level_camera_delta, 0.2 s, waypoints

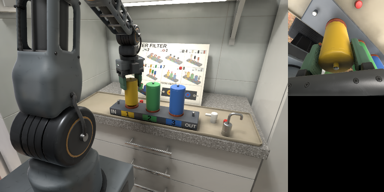R -57 227 634, 0 100 0, 84 0 54, 56. Camera 364, -1 40 91, 100 2 0

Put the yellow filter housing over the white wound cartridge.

R499503499499563500497
